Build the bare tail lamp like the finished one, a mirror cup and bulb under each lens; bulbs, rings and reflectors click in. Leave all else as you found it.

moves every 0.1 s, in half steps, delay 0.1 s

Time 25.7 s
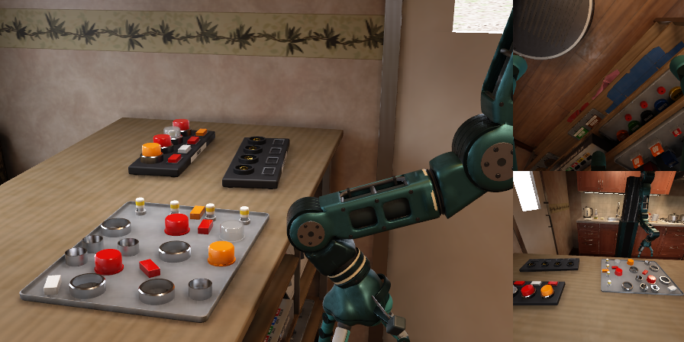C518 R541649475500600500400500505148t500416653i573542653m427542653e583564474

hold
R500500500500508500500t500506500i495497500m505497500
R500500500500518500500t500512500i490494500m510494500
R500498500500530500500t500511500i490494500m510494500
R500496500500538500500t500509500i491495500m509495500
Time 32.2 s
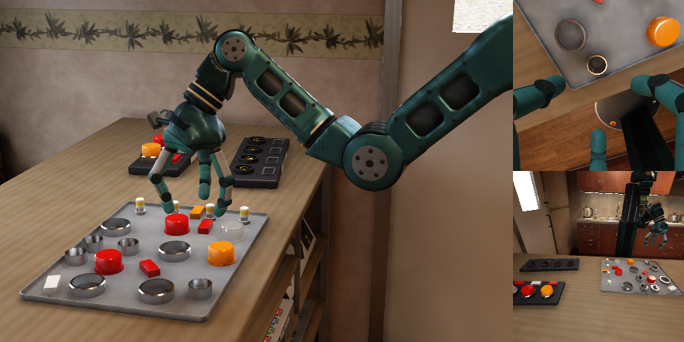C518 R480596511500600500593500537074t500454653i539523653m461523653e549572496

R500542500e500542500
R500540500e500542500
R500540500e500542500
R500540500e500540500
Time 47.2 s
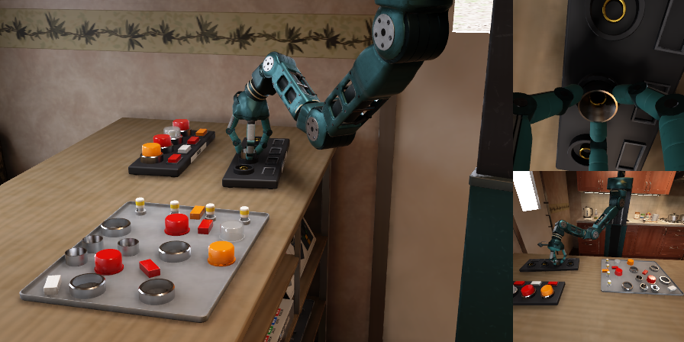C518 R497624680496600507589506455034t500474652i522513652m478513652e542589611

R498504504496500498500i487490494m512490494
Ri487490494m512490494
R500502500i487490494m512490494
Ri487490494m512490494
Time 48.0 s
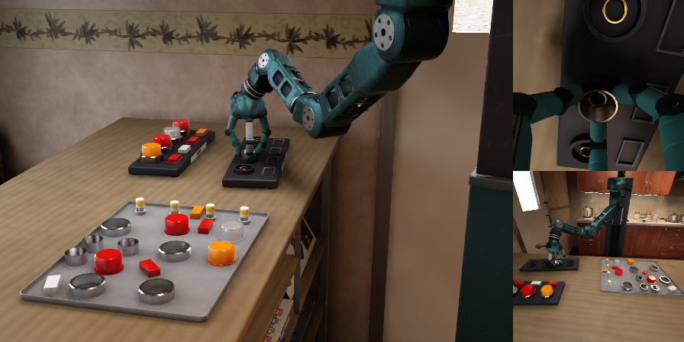C518 R497625680499600502589501455035t500474652i522513653m478513652e541586614

Rt500498500i502501500m498501500
Rt500498500m497502501
R498500499t500494500i505503500m493504501
R498496499t500490500i510506500m487508501
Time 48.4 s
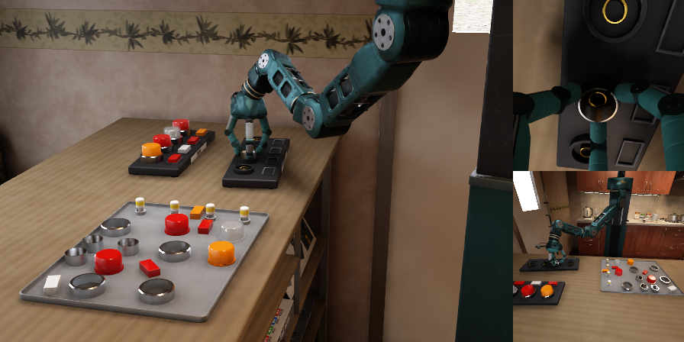C518 R497625680499600502589501455039t500471652i524514653m477513652e541586614

R498492499t500485500i514508500m480512500
R500482500m486508500
R499474497500498500500m494504500
R492466485500496500500
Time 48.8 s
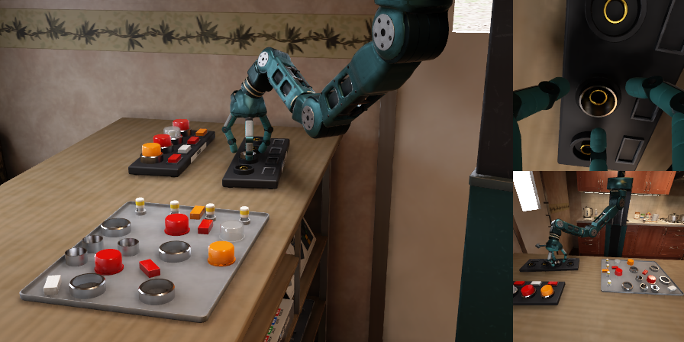C518 R497623680499600502589501455070t500457653i536521653m461523652e540585614

R481462466500492500500
R468470444500488500500
R457480425498482499500
R448490411498478499500
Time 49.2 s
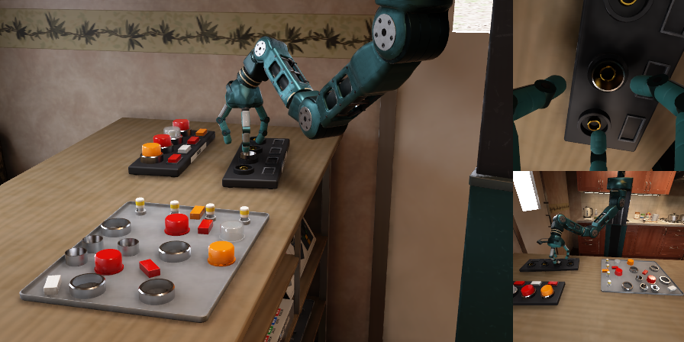C518 R493616674499600502592502460074t500455652i539522653m460523653e538586612

R444498402500476500500
R443502400500476500500
R443502400498474499500
R443500400498472499500
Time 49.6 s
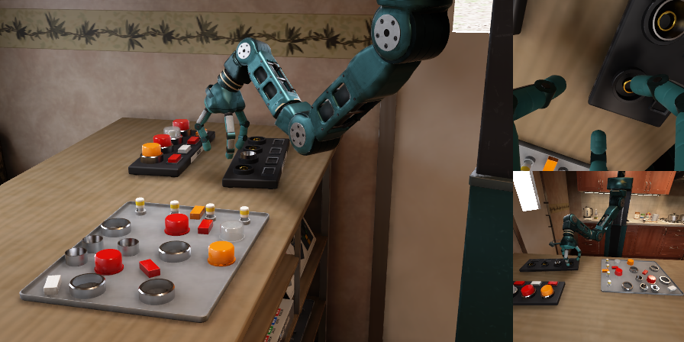C518 R482615654499600502597501476074t500455652i539522653m460523653e533592603

R445500401498472499500
R445500401498472499500
R444502402498472499500
R443502400497472501500
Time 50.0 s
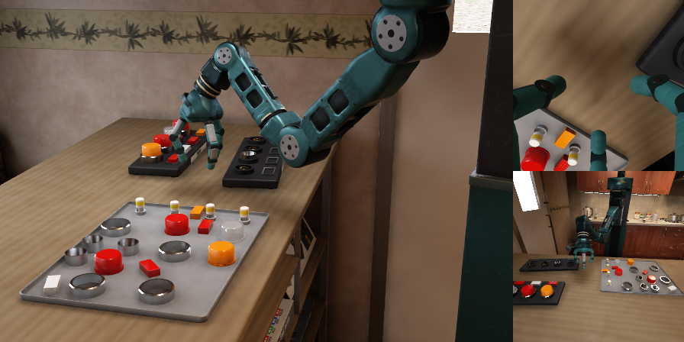C518 R470615632500600501600501496074t500455652i539522653m460523653e527595594

R442500402499472502500
R443500400500472500500
R445500401500472500500
R445500401498472499500
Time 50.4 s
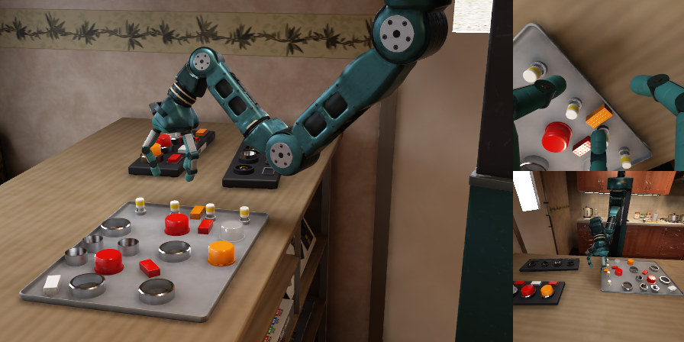C518 R458615611499600501599500517074t500455652i539522653m460523653e521596584

R442500402498472499500
R442502402500472500500
R443502400499472502500
R445500401499472502500
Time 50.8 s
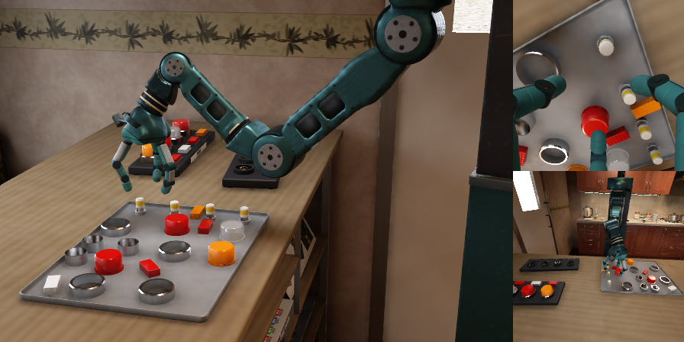C518 R446616590500600501593500537074t500455652i539522653m460523653e513594575

R445500401497474501500
R444500402498476499500
R442502402500476500500
R443502400499476502500
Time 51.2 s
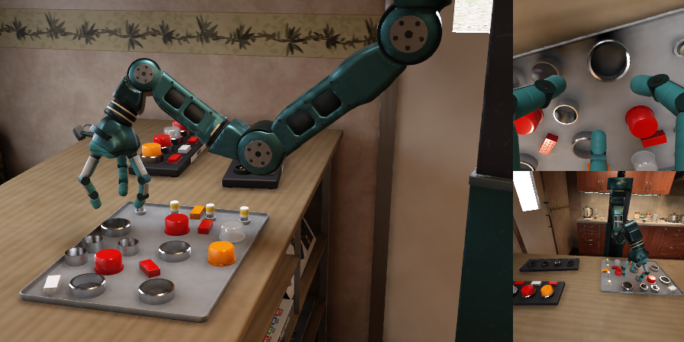C518 R434616569500600500584500554074t500455652i539522653m460523653e506589566

R445504403499476502500
R453514416499480502500
R462524432499486502500
R477526457500492500500
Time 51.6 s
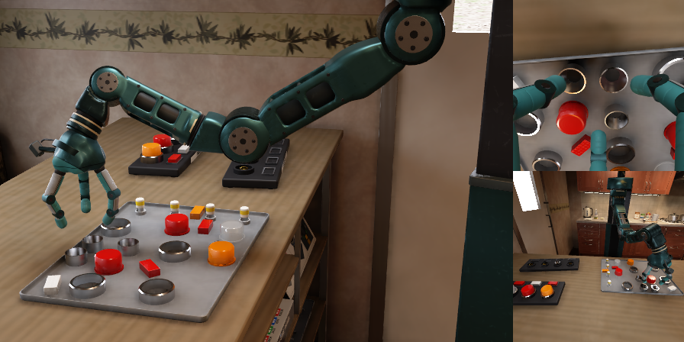C518 R422617549500600500573499568074t500455652i539522653m460523653e498580557

R487522480500496500500
R494514495499498502500
R500506500
hold
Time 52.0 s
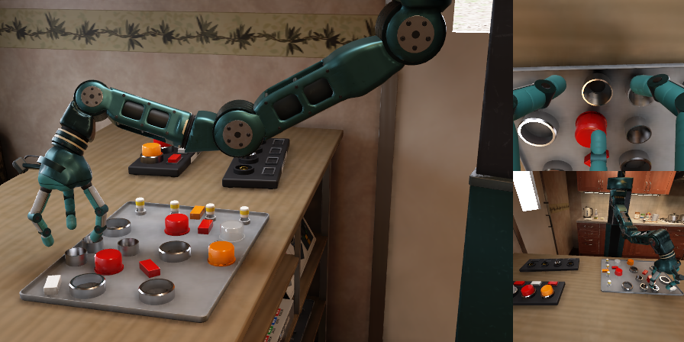C518 R419622542500600500570499571074t500455652i539522653m460523653e496577554

hold
R503504499500486500500t500503500i497498500m502499500
R505510498500472500500t500505500i495497500m504497500
R505520498500470500500t500505500
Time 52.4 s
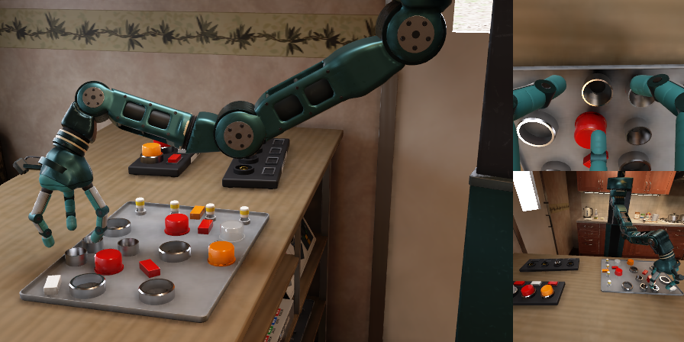C518 R419623542500600500568500573074t500455653i539522653m460523653e496577554

R505530498500476500500t500505500i495497500m504497500
R504532497t500505500i495497500m504497500
R501528498500496500500t500505500i495497500m504497500
R500520500t500505500i495497500m505497500
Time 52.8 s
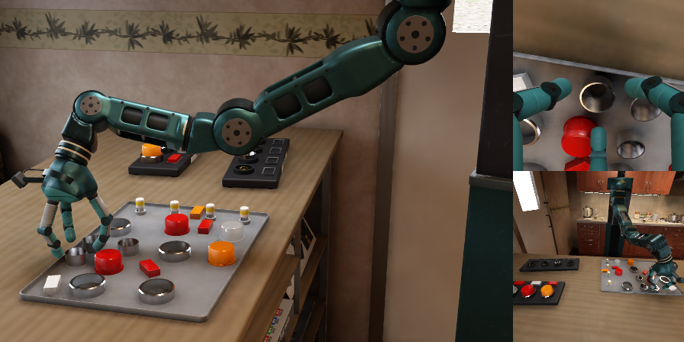C518 R420628542500600500555500584061t500462653i533519653m465520653e495576555

R500510500t500505500i495497500m505497500
R500504500t500505500i495497500m505497500
Rt500505500i495497500m505497500
Rt500505500i495497500m505497500
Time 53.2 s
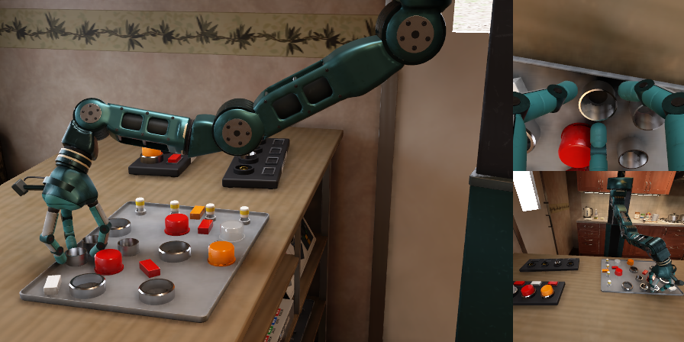C518 R420631542500600501554500584048t500468653i527515653m471517653e495576555

Rt500505500i495497500m505497500
Rt500505500i495497500m505497500
Rt500505500i495497500m505497500
R500498500t500503499i495497498m504498499
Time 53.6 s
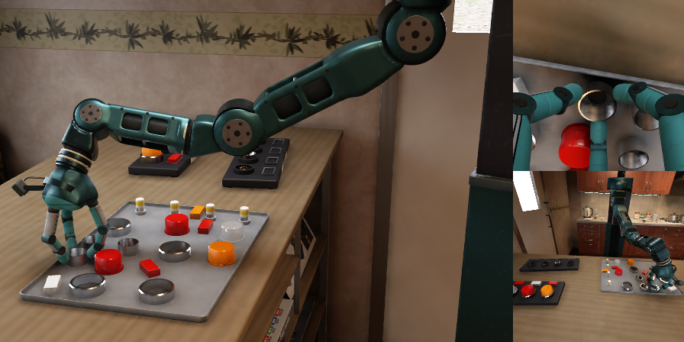C518 R420631542500600501554500584037t500473653i522513653m476514653e496576555

R500492500t500507497i490494495m509495496
R500484500t500511495i485492492m514492493
R500470500m514492493
R503458504
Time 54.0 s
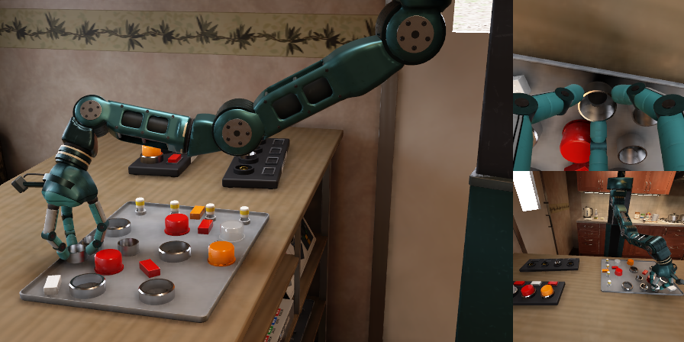C518 R420629542500600500554500584034t500474652i520512653m477513652e495576555

R513450522500506500500
R530452547500512500500
R546464572498520499500
R556476589498524499500
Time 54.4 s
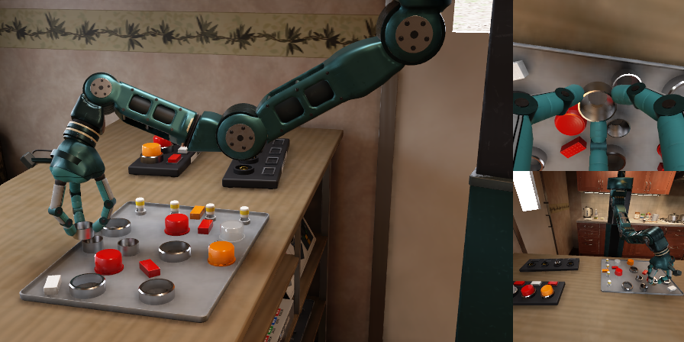C518 R424619548499600500559500581034t500475652i520512653m477513652e497579557

R561488598501528498500
R563492598501530498500
R562492596501530498500
R562492596501530498500
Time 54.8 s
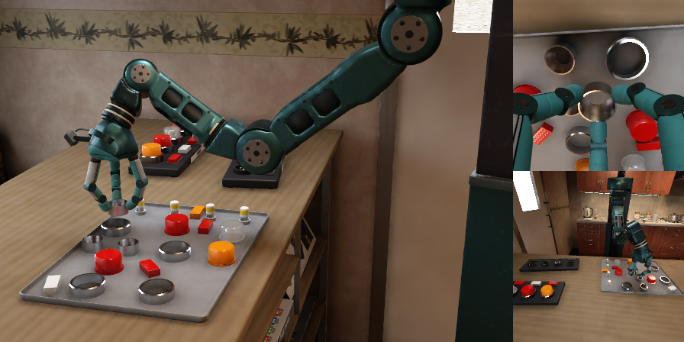C518 R437616569499600500575500567034t500475652i520512653m477513652e506589566

R563494598501532498500
R561494598500532500500
R562496596500534500500
R562498596501534498500
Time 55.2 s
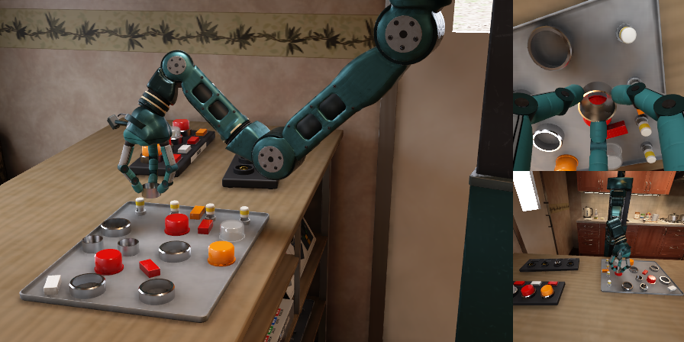C518 R450614589499600500588501547034t500475652i520512653m477513652e514595575

R563500597501534498500
R562500596501534498500
R561500598501536498500
R561498598501536498500
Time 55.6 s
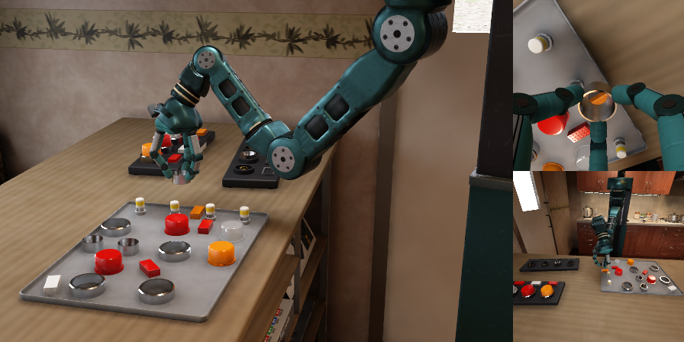C518 R464614610500600500597500524034t500475652i520512653m477513652e522598584

R563498598502534501500
R562500596502534501500
R562500596501536498500
R563500598501536498500
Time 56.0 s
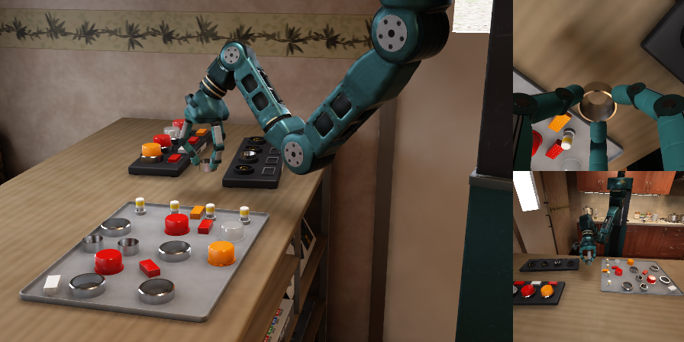C518 R477614630500600500600500498034t500475652i520512653m477513652e530598592

R561500598500534500500
R560504595500532500500
R553512582503528499500
R543522566503522499500
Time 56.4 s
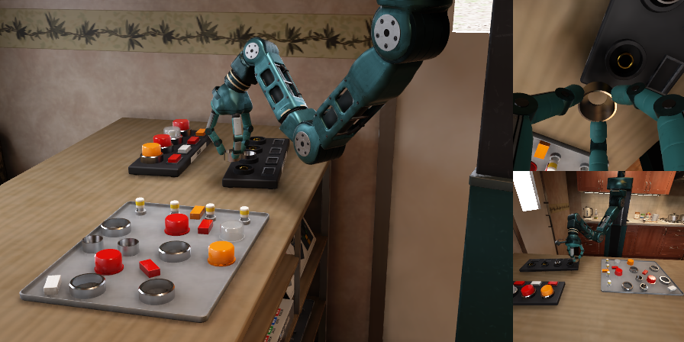C518 R490615651500600500596500473034t500475652i520512653m477513652e536596601

R527526540500514500500
R513524520500508500500
R504514506
R502506501503500499500
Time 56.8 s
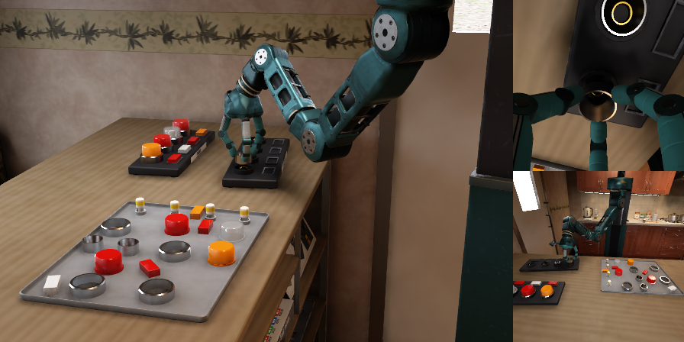C518 R495620659500600500593500464034t500475652i520512653m477513652e540595604

hold
hold
hold
hold
R498502499510500507500
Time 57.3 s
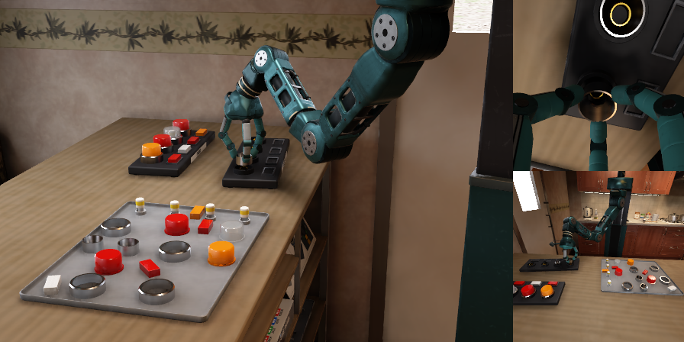C518 R495620659500600501593500464034t500475652i520512653m477513652e540596603

R499504497518500513500
R502508496516500513500
R502510496512500508500
R503510495
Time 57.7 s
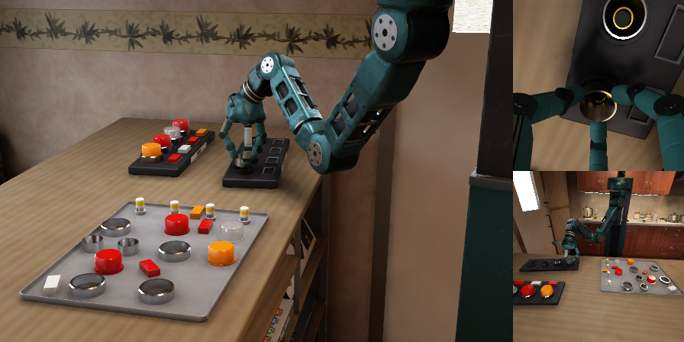C518 R495621658493599510593510465034t500475652i520512653m477513652e543601599

R503508495
R501508498495500497500
R498510504490500493500
R496512507485500490500
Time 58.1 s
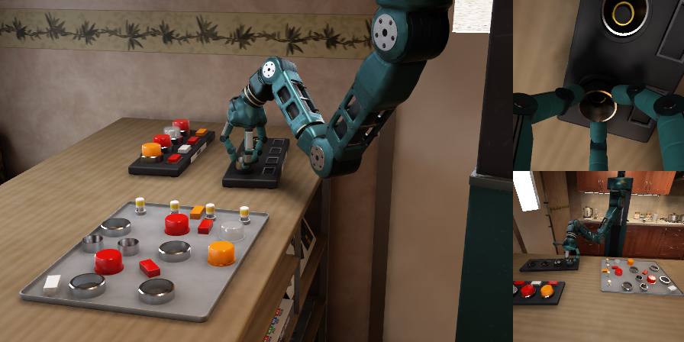C518 R495623658493599510593510465034t500475652i520512653m477513652e544602597

R495512506484500487500
R496506504488500492500
R499502502
hold
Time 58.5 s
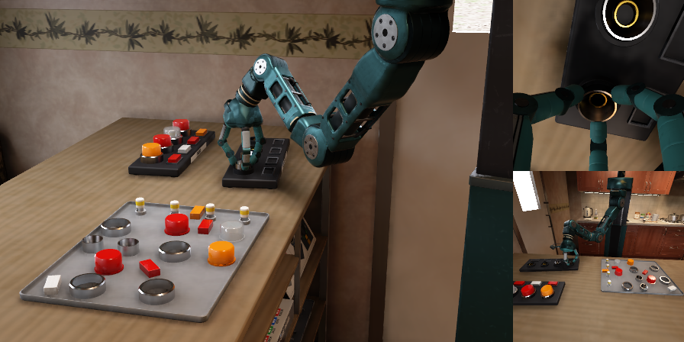C518 R494625659500600500593500464034t500475652i520512652m477513652e541598602

hold
R500504500t500508497i490494496m510494496
Rt500503499i497498499m503498499
Rt500499500i501500500m499500500
Rt500499500i501501500m499501500
Rt500498500i502501500m498501500
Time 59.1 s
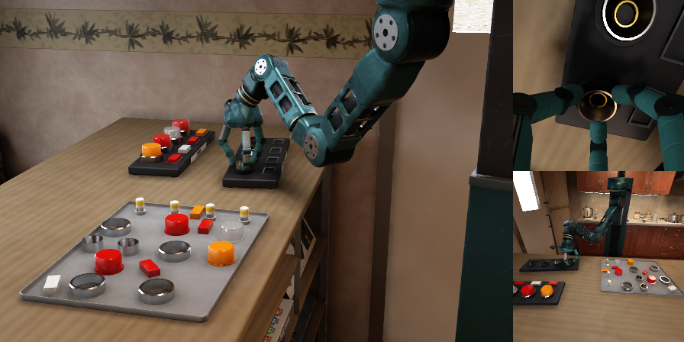C518 R494625659500600501593500464036t500473653i521512652m476514652e541598602

R500502500t500498500i502501500m498501500
R500498500t500495499i506504500m495503500
R500492500t500496499i508504500
R500482500t500497500m498501500
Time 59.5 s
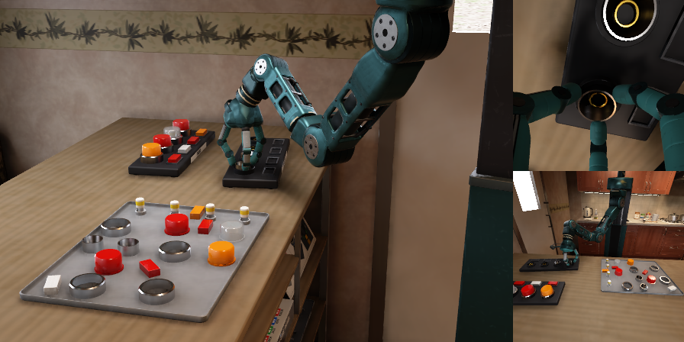C518 R494625659500600501593500464041t500470652i523513652m474515652e541598602

R499472497i502501500
R495466484500498500500
R490464466498494499500
R487470442498492499500
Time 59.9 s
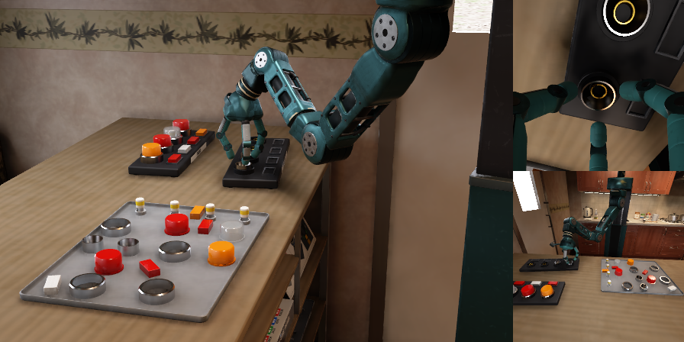C518 R494620658500600501594500465049t500467652i528516652m472516652e540596603

R482478424500490500500
R478490406500486500500
R475496398500484500500
R476500396498484499500
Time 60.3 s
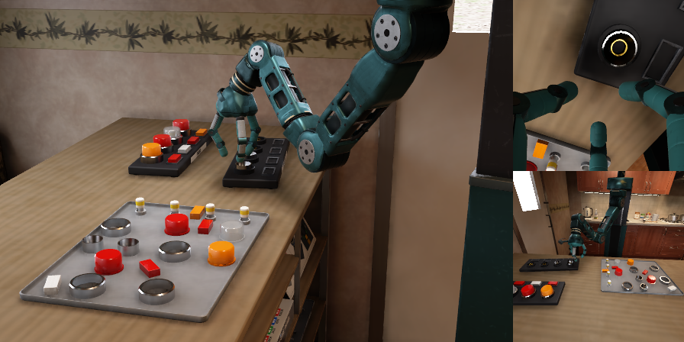C518 R490615642500600501596500472048t500467652i528516652m472516652e538600596

R475500398498482499500
R475500398498480499500
R476500396498480499500
R476502396498480499500
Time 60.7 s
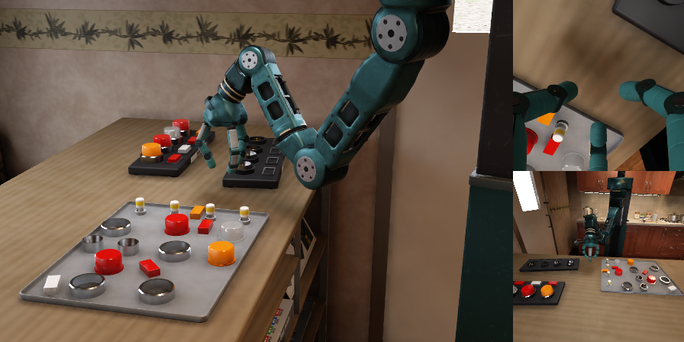C518 R485615620500600501599500485048t500467652i528516652m472516652e536605586

R476506401498478499500
R479514413500480500500
R481522430499484502500
R488524456497490501500
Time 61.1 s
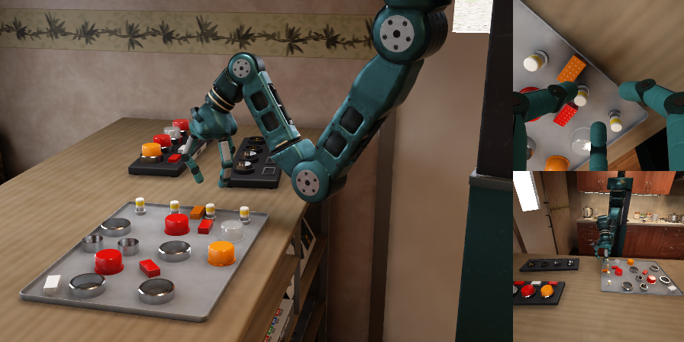C518 R480616600501600501600499500048t500467652i528516652m472516652e534608576

R496522478498494499500
R499514493
hold
hold
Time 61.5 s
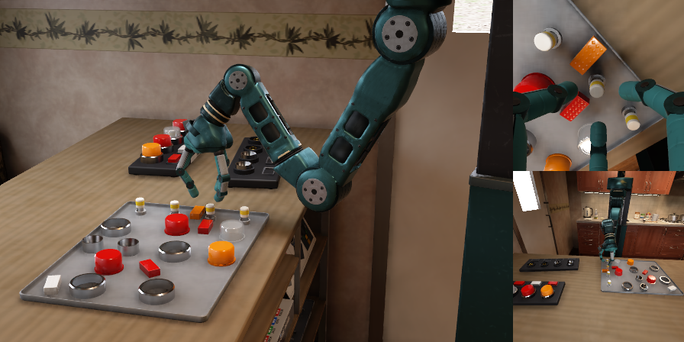C518 R479621593501600500600499506048t500467652i528516652m472516652e536610571

Rt500503500i498499500m501499500
Rt500508500i493496500m506496500
Rt500503500i499499500m502499500
Rt500504499i495497499m505497499
Rt500502500i499499500m501500500
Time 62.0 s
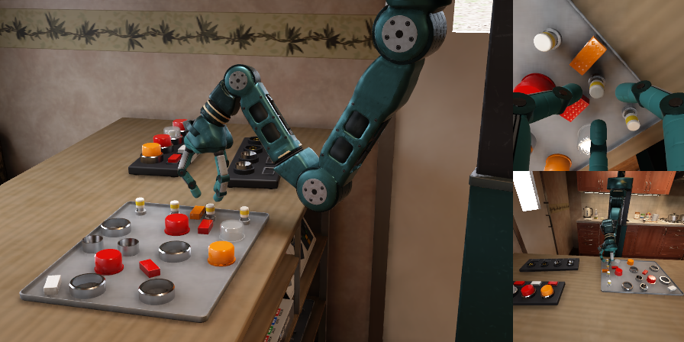C518 R479621593500600500600500506039t500473652i524514652m475514652e536610572

Rt500504500i497498500m503498500
Rt500504501i497498501
Rm503498500
Rt500502500i497498500m503498500
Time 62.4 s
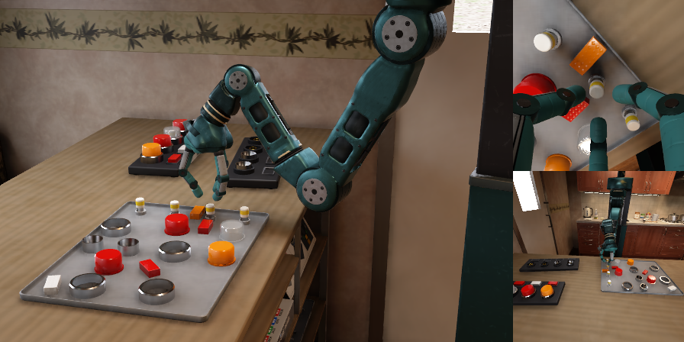C518 R479621593500600500600500506032t500477653i521512652m478513652e536610572

Rt500503499i497498499m502499500
R500502500t500507497i492495496m507496497
R498512499t500501500i499500500m500500501
R498522499t500498501m500500501
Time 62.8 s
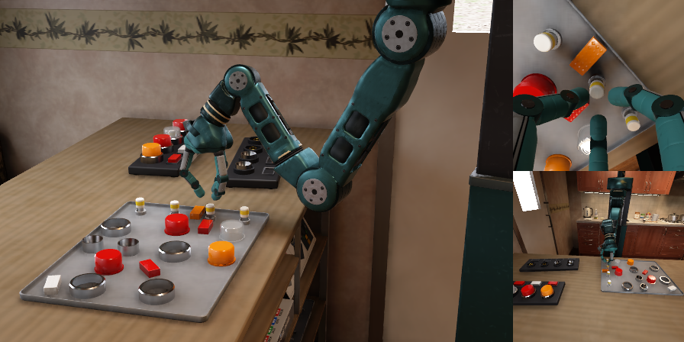C518 R479621593500600500600500506021t500482651i516509651m482510651e536610572

R498526499
R501526498i502501501
R500522500
R500516500
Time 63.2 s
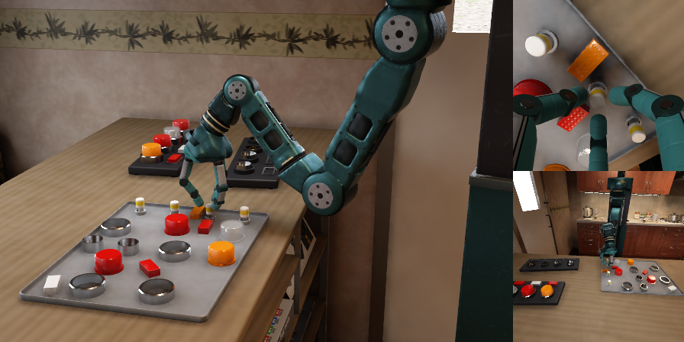C518 R479626593501600500600499505027t500478653i518511652m481511652e539611570

R500510500
R500506500
hold
hold
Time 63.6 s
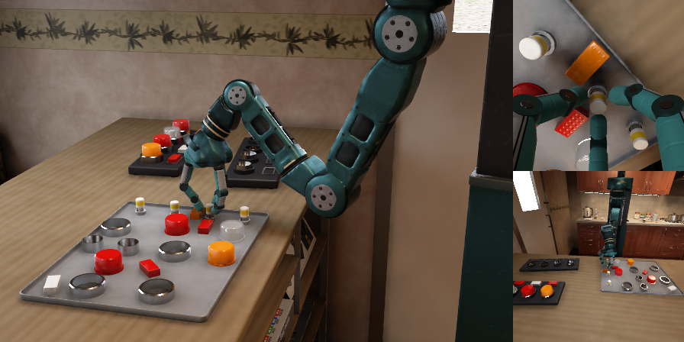C518 R478628593501600500600499506027t500478653i519511652m481511652e540612569

hold
Rt500505500i496498500m504498500
hold
Rt500505500i496498500m504498500
Rt500505500i496497500m504497500
Rt500505500i496498500m504498500
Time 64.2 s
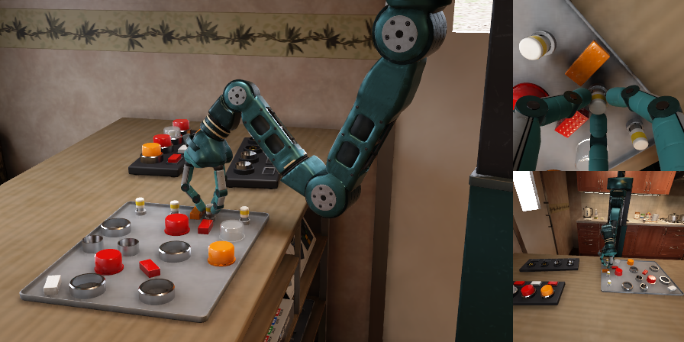C518 R478628593500600500600500506019t500483653i515509652m484509652e541612569

Rt500505500i496497500m505497500
Rt500508495i490494494m510494494
Rt500524485i471483478m529483478
Rt500536472i459476457m542476457
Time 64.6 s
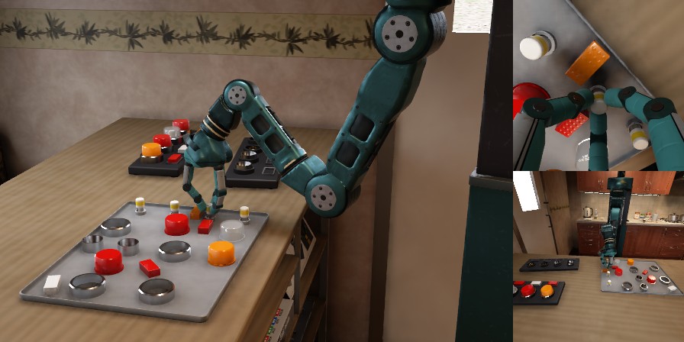C518 R478628593500600500600500506014t500486653i513508653m486508653e540612569

Rt500538469i457475451m544475451
Ri457475453
Ri458476454
Rt500536471
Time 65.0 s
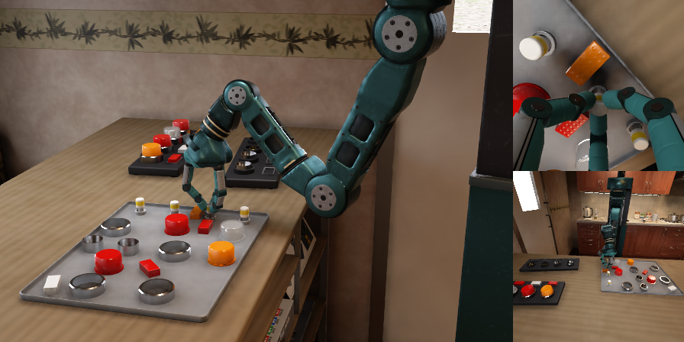C518 R478628593500600500600500506010t500488651i512507651m487507652e541612569

hold
hold
R500494500
R500488500
R500478500
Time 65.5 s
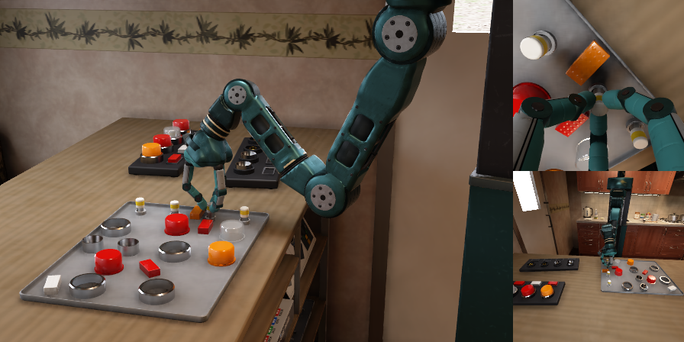C518 R478627593500600500600500505010t500488651i512507651m487507652e540612569

R501470503
R504462515500504500500
R508460533500508500500
R514462556500514500500
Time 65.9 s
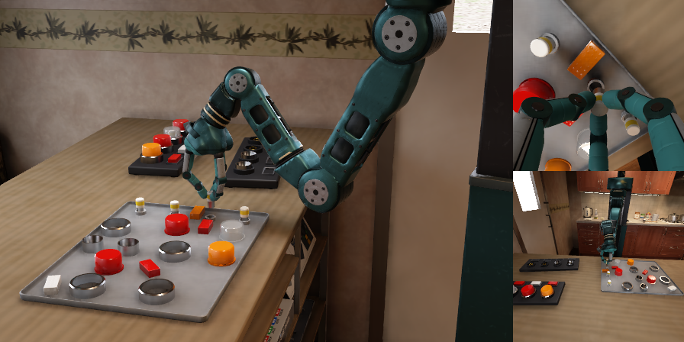C518 R479621595500600500600500504010t500488651i512507651m487507652e537610572

R518468576500518500500
R522476594500520500500
R525482602500520500500
R525484606501522498500
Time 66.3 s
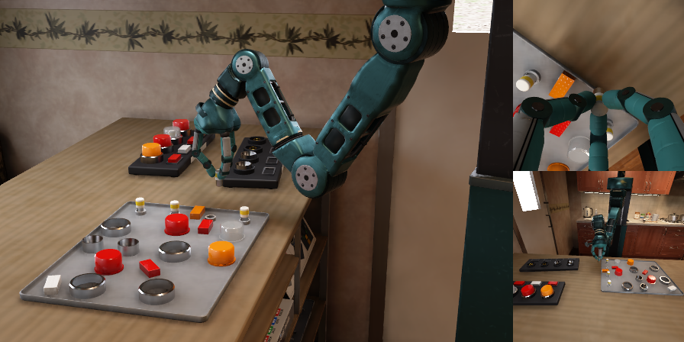C518 R483615612500600500600500491010t500488651i512507651m487507652e535606581

R525486606501522498500
R525486606500520500500
R526486605502518501500
R526490605502516501500
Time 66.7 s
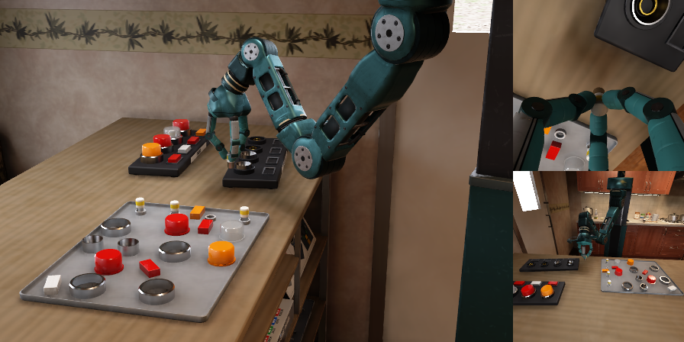C518 R488612635500600499597499476010t500488651i512507651m487507652e535601593

R525496602502514501500
R521512589501512498500
R516524571501510498500
R511530541
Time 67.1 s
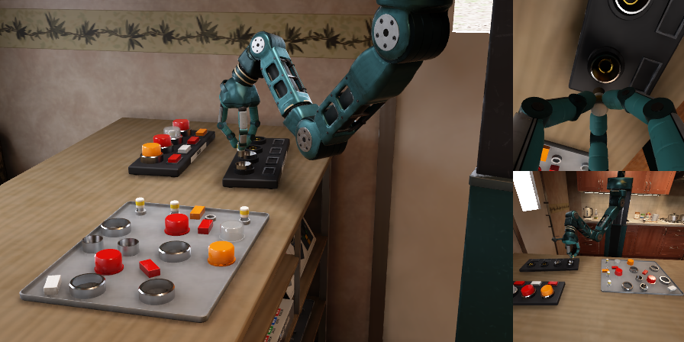C518 R493613655501600499594498466010t500488651i512507651m487507652e537594604

R505526516502502501500
R499516502
R498506499502500501500
hold
